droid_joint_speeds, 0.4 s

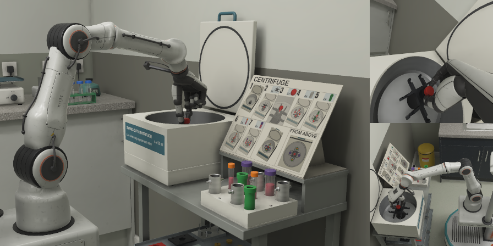R joints -12 12 89 1 51 -37, 678 193 200, 0 0 -100, 88 48 0, 18, tips 21 40 176, 22 95 179, 10 63 99, -14 58 88, -31 58 80. Torso joints 345. Base. Camera -341 -1316 531, 55 81 -19, 83 -56 0

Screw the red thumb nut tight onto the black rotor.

[0.00, 0.00, 0.00, 0.00, 0.00, 0.00, 0.96, -0.052, 0.027, -0.001, 0.050, -0.026, -0.001, 0.000, 0.000, 0.000, 0.000, 0.000, 0.000, 0.000, 0.000, 0.000, 0.000, 0.000, 0.000, 0.000]
